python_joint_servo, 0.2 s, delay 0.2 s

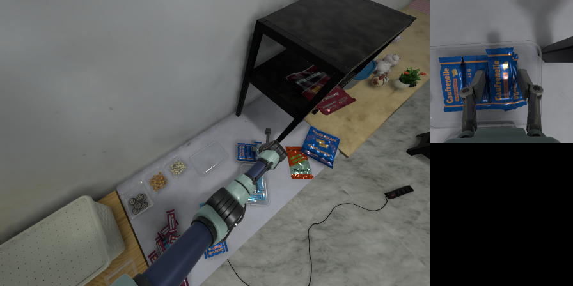R joints -8 40 44 18 -66 134, 615 151 56, 28 32 -90, 75 -66 0, 55. Torso joints 288. Base. Camera 236 49 798, 25 34 -91, 81 -59 0
arm.servo_j([-0.140, 0.699, 0.777, 0.308, -1.149, 2.347])
arm.gripper.move(0.055)
torso.move(0.288)
base.move(0.000, 0.000, 0.000)

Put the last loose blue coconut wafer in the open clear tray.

arm.servo_j([-0.138, 0.654, 0.952, 0.288, -1.273, 2.351])
